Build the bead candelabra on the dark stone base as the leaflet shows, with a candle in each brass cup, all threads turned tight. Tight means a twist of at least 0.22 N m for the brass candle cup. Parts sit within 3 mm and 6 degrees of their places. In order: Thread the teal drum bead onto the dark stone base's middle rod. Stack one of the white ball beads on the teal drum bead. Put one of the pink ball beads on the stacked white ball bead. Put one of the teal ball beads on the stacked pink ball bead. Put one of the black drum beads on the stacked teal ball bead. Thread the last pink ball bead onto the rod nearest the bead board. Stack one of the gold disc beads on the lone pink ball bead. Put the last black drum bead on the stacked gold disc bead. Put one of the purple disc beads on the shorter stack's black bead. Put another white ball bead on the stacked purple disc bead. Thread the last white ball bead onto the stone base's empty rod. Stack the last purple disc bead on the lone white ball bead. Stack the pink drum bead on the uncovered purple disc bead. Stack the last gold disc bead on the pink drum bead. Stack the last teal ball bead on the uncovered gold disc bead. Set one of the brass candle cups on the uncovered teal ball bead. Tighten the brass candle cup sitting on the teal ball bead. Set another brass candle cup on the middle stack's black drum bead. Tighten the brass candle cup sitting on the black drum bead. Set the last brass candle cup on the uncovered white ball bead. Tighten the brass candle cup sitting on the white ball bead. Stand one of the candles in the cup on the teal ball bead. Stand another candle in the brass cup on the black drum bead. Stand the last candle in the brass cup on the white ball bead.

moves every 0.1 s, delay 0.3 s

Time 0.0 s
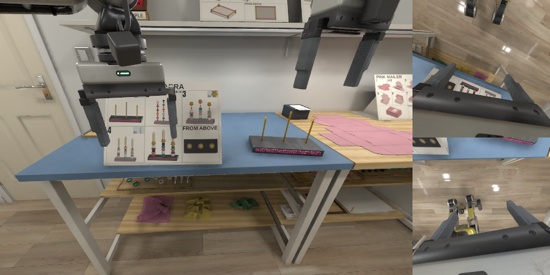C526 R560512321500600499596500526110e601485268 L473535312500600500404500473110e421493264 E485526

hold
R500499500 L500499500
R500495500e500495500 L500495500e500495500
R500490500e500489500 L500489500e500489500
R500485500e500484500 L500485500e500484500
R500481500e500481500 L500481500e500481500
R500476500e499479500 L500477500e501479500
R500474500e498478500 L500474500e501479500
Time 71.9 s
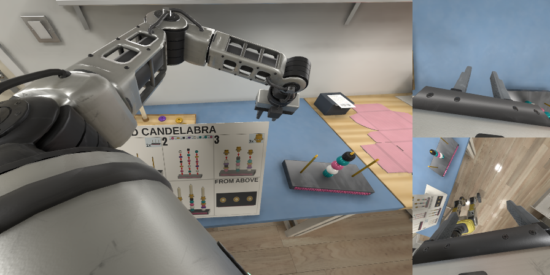C547 R613504229500600500572500430110e589477167 L556590354509590542598500480044e482526342 E544548

L448507517500482500500
L447507515500482500500
L447507513500483501500e463500495
L447507511500483501500
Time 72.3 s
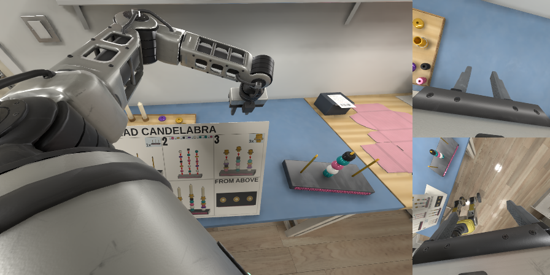C547 R613504229500600500572500430110e589476167 L534593364497590543600500508044e465526344 E544548

L447507508500482500500
L446507505500482500500
L446507504500482500500
L446508502500483500500
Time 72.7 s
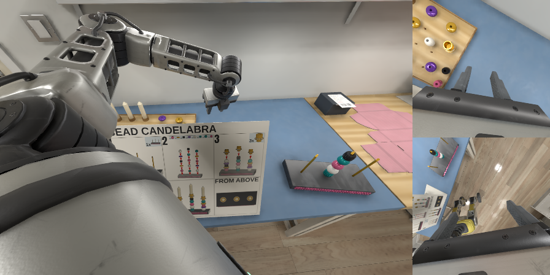C547 R613503229500600500572500430110e589476167 L510595370486590540594500534044e449527342 E544548

L446508500500483501500
L446508498500482501500
L446508497500482500500
L446508497500483500500
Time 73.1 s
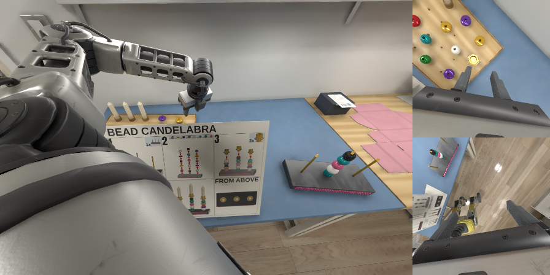C547 R613503229500600500572500430110e589476167 L486599372476591535581499558044e432530335 E544548

L446507498500483500500
L446507498500482500500
L447508497500482501500
L447508497500483501500
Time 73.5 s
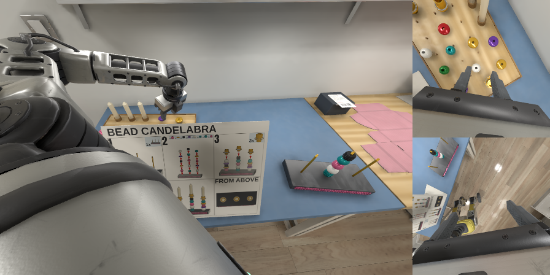C547 R613503229500600500572500430110e589476167 L462602371467591527562499578044e417533326 E544548

L446508497500483500500
L447508497500484500500
L448508498500489500500e487505478
L447508498
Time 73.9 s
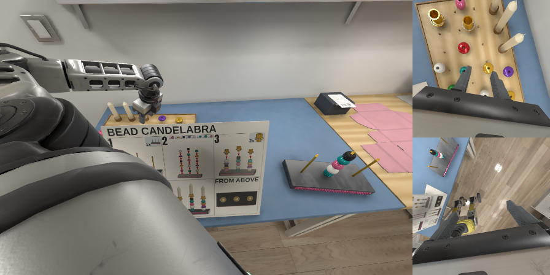C547 R613503229500600500572500430110e589476167 L438606370461590517539500592044e407534315 E544548

L448508499500499500500
L447508499
L448507499
L450507498e494502487
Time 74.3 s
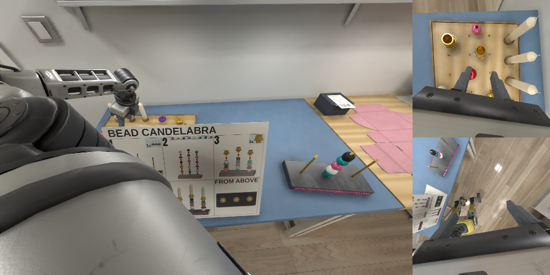C547 R613504229500600500572500430110e589477167 L414611369459591510523500597044e401536305 E544548

L461509499e497504493
L474509500e499503497
L488505500
hold
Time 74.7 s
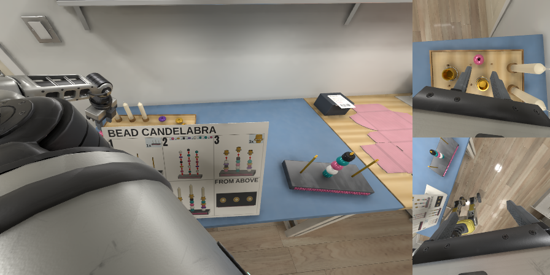C547 R613504229500600500572500430110e589477167 L391614368459591510523500597044e398536298 E544548

hold
hold
L500511500
L500521501
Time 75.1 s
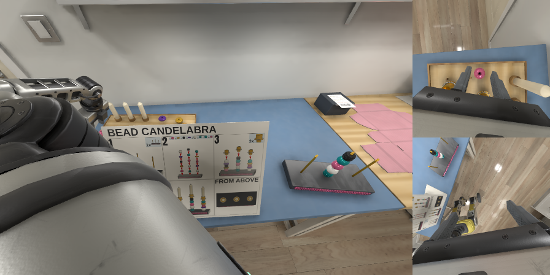C547 R613503229500600500572500430110e589476167 L384616368459591510523500597044e397537298 E544548

L501523501
L501521500
L500512500
hold
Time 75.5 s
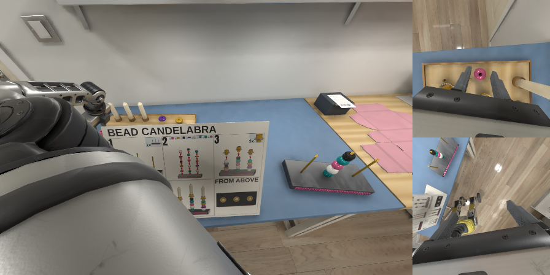C547 R613503229500600500572500430110e589476167 L384622368459591510523500597044e398537300 E544548

hold
L500500499500500500476
hold
hold
hold
